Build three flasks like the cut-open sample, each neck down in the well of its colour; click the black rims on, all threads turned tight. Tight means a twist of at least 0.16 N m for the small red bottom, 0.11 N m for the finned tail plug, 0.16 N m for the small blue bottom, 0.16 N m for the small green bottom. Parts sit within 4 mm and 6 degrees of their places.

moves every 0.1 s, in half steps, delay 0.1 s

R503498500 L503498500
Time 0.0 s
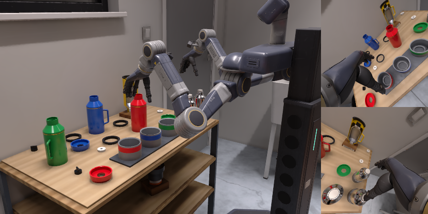C518 R539587653501600500435500576096t515488623i521606624m504606625r487607622l472604602e583588586 L478590544500600500566500425096t515512623i521394624m504394625r487393622l472396602e526596484

hold
Li501500500r500511501l500502501
Li502500500m501500500r500542494l502524507
Li502500500m502500500r502563467l506554496
Lr503551448l507561468
Lr502523457l505538455
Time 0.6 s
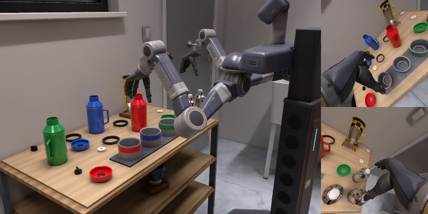C518 R539586653501600500435500576096t515488623i521606624m504606625r487607622l472604602e583588586 L478590544500600500566500425096t515512623i523395624m505394625r488438613l474423609e526596484

Ll501510466
Ll500499484
Lr500500498
Lr500499496l501500496
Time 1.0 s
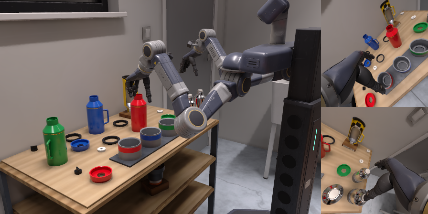C518 R539586653501600500435500576096t515488623i521606624m504606625r487607622l472604602e583588586 L478590544500600500566500425096t515512623i523394624m506394625r490461571l478461565e526596484

Ri501500500r500489501l500498501 Lr500500498
Ri502500500m501500500r500458494l502476507 Lr500500498
Ri502500500m502500500r502437467l506446496 Lr500500498
Rm502500500r503450447l507439468
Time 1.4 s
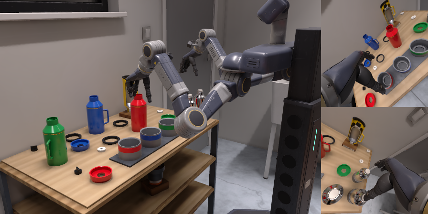C518 R539586653501600500435500576096t515488623i522605624m504606625r487590622l472597605e583588586 L478590544500600500566500425096t515512623i523394624m506394625r490460568l479461560e526596484

Rr502477457l505462455
Rl501489465
Rl500500486
Rt500501500i501498501m500499500r500501495l500501494 Lt500499500i501502501m500501500
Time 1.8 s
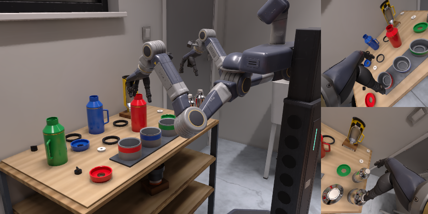C518 R539586653501600500435500576096t515488623i523606624m506606625r490540572l479538570e583588586 L478590544500600500566500425096t515512623i523394624m506394625r490460566l479461559e526596484

R500492507504500508500i500496501 L503494520498496499500t500491501i501512501m500509500
R493480517508502520500t500519504i500488503m500490501r500500496l501501497 L503488551497488493500t500488501i500514501m500512500
R489474526510504527500t500504501i500498500m500496500r500500499 L502482580497484490500t500486501i500512500m500512500e454454531
R487470532515504530500 L500482593496482492500t500496501i500498500m501500500e455432529
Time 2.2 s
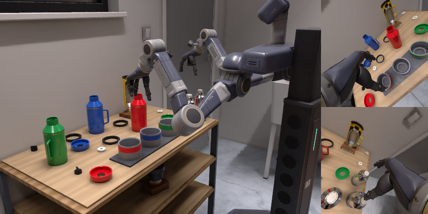C518 R537584655493600503435493576095t515492624i523600626m506603626r490540566l478539560e584589586 L478589550503600499569498427086t515505624i524406626m506402625r490460566l479461559e522594487

R487468532517504532500i500504499 L499482595495482494500t500483501i500507501m500508500r500499499l500500499e454434541
R486468530516504533500 L497484594496482495500t500499500i500503500m500505500r500499500l500500501e450444563
R484470530517504534500 L496486595498482496500i500502499m500505500l500500501e454458568
R482472532518504533500t500499500 L496490595498482499500t500502499m500502500e460462574
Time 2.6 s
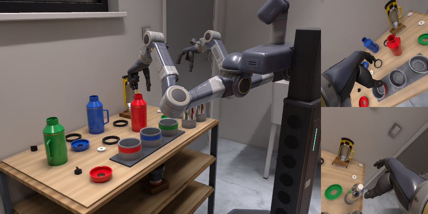C518 R533577663470594515442470576093t515493624i524601625m506602625r490540566l479539559e584592587 L478585571509600496578491438064t515491625i524412626m506410625r490460565l479461559e512579497

R484472533520504531500 L493492596499482502500t501474497i499510500m500513498r500500498l500500498e464464578
R485472531521504529500 L492494595500482503500t500499500i500501500m500501500r500501500l501500500e470470580
R484476530521504529500 L492502595500482503500e477474581
R482478532524504529500 L492510595501482506500m500493501r500500501l500500501
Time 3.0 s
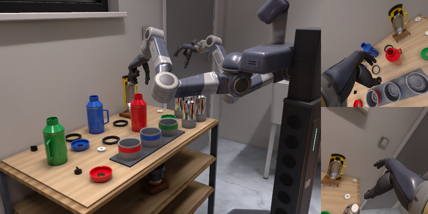C518 R528571670450581530454446571094t515492624i524601625m506602625r490540566l479539559e586599588 L476584592510599496586490449048t515481624i523416626m506418624r490460565l479461559e504571514

R481482533524502529500 L491522589501484508500
R481488533525502527500 L490538579502486511500
R480498535526500526500 L493552559504486512500
R477510535528498522500 L498558533505488511500
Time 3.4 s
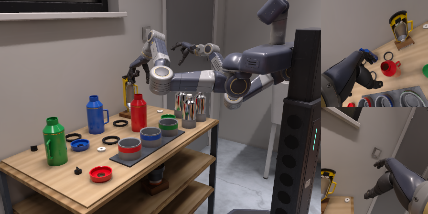C518 R522566679436562544469426560094t515492624i524601625m506602625r490540566l479539559e589609592 L473589612505600498592495460067t515494625i524412625m506412625r490460566l478461560e501569531

R484530540528494520500 L502542514e499520502
R493554541524488515500 L502516504502498504500
R508574545517484507500
R522588545510482503500 L504498501500500500500
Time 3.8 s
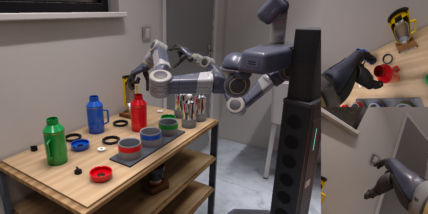C518 R518572687426543551478412542094t515492624i524601625m506602625r490540566l479539559e598623604 L472599617500600500594500466067t515494625i524412625m506412625r490460566l478461560e500573533

R535592540504482501500
R546590532500482497500
R554586524498480496500
R562584520495480497500
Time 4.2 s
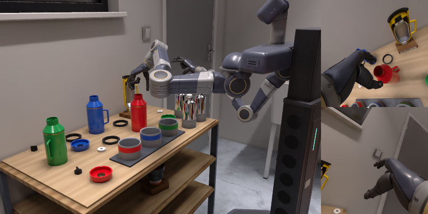C518 R524593696420541543472410534094t515492624i524601625m506602625r490540566l479539559e620638621 L472599617500600500594500466067t515494625i524412625m506412625r490460566l478461560e500573533

R564582514491478496500e581522521
R565580505487476494500
R563572494486472492500
R560566484484470491500
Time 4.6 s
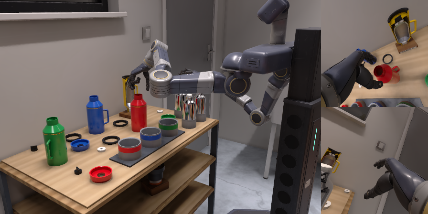C518 R538612699416547527463414535094t515492624i524601625m506602625r490540566l479539559e638644626 L472598617500600500594500466067t515494625i524412625m506412625r490460566l478461560e500573533

R557558482481470492500
R551552480479472492500
R543544477477474491500
R540538475474474491500
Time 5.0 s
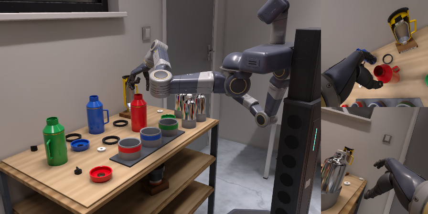C518 R550626694416554502450421537094t515492624i524601625m506602625r490540566l479539559e645646624 L472598617500600500594500466067t515494625i524412625m506412625r490460566l478461560e500573533

R537532475473476490500
R533528474473476490500
R530524472470478491500
R527518472470480491500
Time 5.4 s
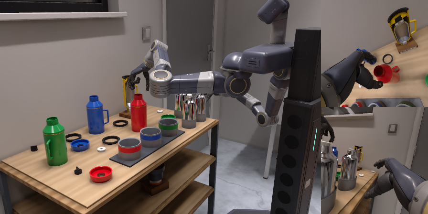C518 R558634687422557475438433541094t515492624i524601625m506602625r490540566l479539559e646646625 L472598617500600500594500466067t515494625i524412625m506412625r490460566l478461560e500573533

R523514475470482491500
R520512475470484491500
R519510474468486490500
R516506477468488490500
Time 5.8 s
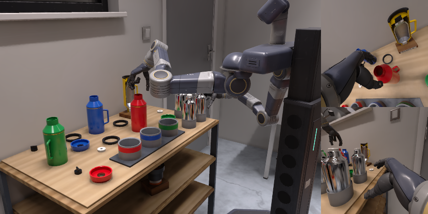C518 R564638680431553451428448546094t515492624i524601625m506602625r490540566l479539559e647645627 L472598617500600500594500466067t515494625i524412625m506412625r490460566l478461560e500573533

R515502479468488490500
R512500479465490490500
R511498481465492490500
R510496483466494488500
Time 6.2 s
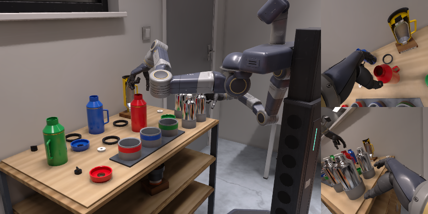C518 R567638674439543433420467551094t515492624i524601625m506602625r490540566l479539559e647645628 L472598617500600500594500466067t515494625i524412625m506412625r490460566l478461560e500573533

R509494484468496487500
R509494487469498488500
R507494490471500489500
R506494492474500489500
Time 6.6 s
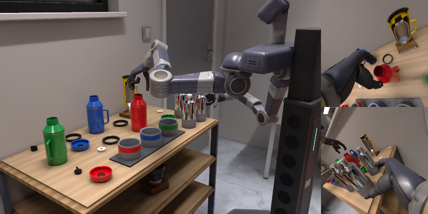C518 R569637671445529422417488554094t515492624i524601625m506602625r490540566l479539559e647645628 L472598617500600500594500466067t515494625i524412625m506412625r490460566l478461560e500573533

R505494493481500492500
hold
hold
hold
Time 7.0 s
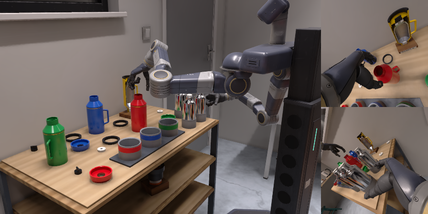C518 R570636669446521418417500555094t515492624i524601625m506602625r490540566l479539559e647645627 L472598617500600500594500466067t515494625i524412625m506412625r490460566l478461560e500573533

hold
hold
R504498498 L504498498
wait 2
R500500497 L501500498
R488504482 L498516499
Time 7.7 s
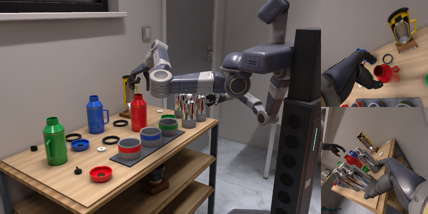C518 R570636669446521419417500555094t515492624i524601625m506602625r490540566l479539559e647645627 L472598617500600500594500466067t515494625i524412625m506412625r490460566l478461560e500573533

R477506464 L493534500
R471508455 L493538500
R469510454 L498536499
R472508456 L503532500
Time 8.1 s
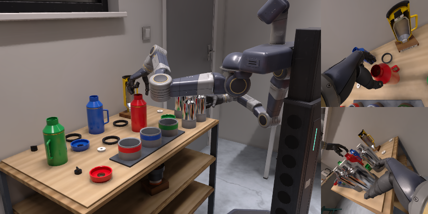C518 R564638662446522418417500555094t515492624i524601625m506602625r490540566l479539559e648646623 L471606617500600500594500466067t515494625i524412625m506412625r490460566l478461560e501577533

R476506461 L503524500
R480506469 L501512498
R484506474
R492502484 L503498500
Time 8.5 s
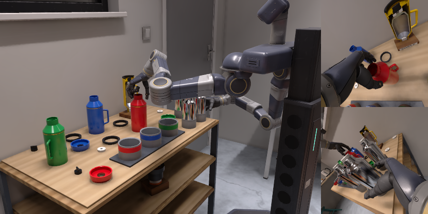C518 R559639654446522419417500555094t515492624i524601625m506602625r490540566l479539559e649647618 L471610617500600500594500466067t515494625i524412625m506412625r490460566l478461560e501581532

hold
hold
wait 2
Rt500505500i500495500m500495500 Lt500497500i500505500m500505500
hold
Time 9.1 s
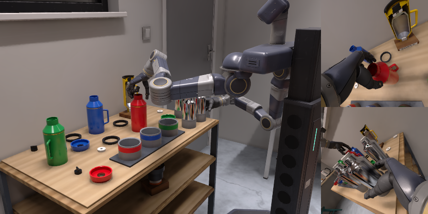C518 R558640653446521419417500555094t515492624i524601626m506602625r490540566l479539559e649648617 L471610617500600500594500466067t515494625i524412625m506412625r490460566l478461560e501581532

Rt500505500i500496500m500495500 Lt500497500i500505500m500505500
Rt500504500i500496500m500495500 Lt500497500i500505500m500505500
Rt500505500i500496500m500495500 Lt500497500i500505500m500505500
Rt500505500i500496500m500495500 Li500505500m500505500
